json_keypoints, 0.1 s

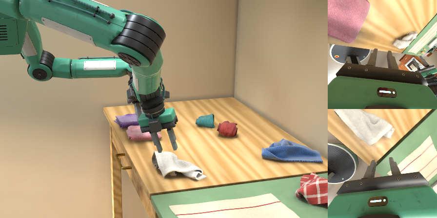R 540 -170 278, 31 -1 -95, 82 -50 27, 40. L 545 197 262, 1 -58 -82, 34 -76 54, 30. Base. Camera 152 -1532 846, 26 92 -30, 96 -27 0
{"right": {"points": [503.7, -169.0, 392.1, 515.6, -155.3, 269.7, 565.3, -185.5, 286.1]}, "left": {"points": [544.1, 266.8, 359.6, 553.4, 178.4, 275.2, 536.3, 216.3, 248.2]}, "base": [0.0, 0.0, 0.000]}

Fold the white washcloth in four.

{"right": {"points": [512.1, -162.8, 388.6, 521.3, -145.8, 266.4, 567.8, -181.9, 279.8]}, "left": {"points": [540.2, 272.2, 362.6, 550.9, 180.6, 281.3, 529.5, 219.9, 251.9]}, "base": [0.0, -0.1, 0.000]}
